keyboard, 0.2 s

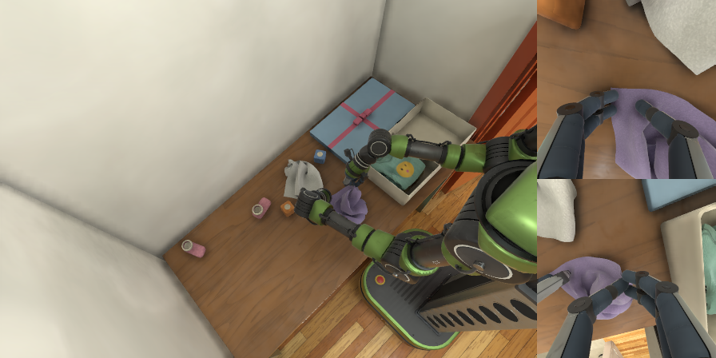R 156 1165 530, 0 100 0, 89 0 45, 0, tips 0 -6 144, 12 3 146, -12 3 146. L 24 1239 446, 1 100 0, 66 0 75, 24, tips 0 21 145, 12 -19 147, -12 -20 147. Base. Camera 1257, -13 89 43, 99 15 0

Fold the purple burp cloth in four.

L> x7 thumb 0 -5 0 index 0 5 -1 middle 0 5 0
